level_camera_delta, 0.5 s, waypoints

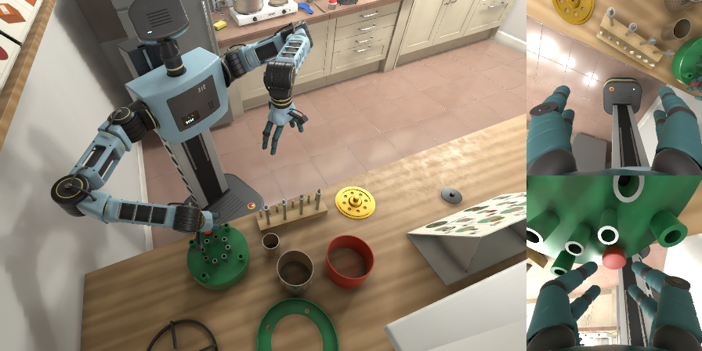R -273 834 467, -3 90 43, -100 0 -7, 44, tips 19 -29 131, 19 31 131, -19 28 131, -19 -28 131. L 11 612 645, 0 100 0, -71 0 -70, 112, tips 19 66 131, 19 -66 131, -19 -66 131, -19 66 131. Base. Camera 1650, -7 78 62, 100 9 0

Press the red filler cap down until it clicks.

R500512500499500500470t500511500i500486498m500489499r500511499 L500501500
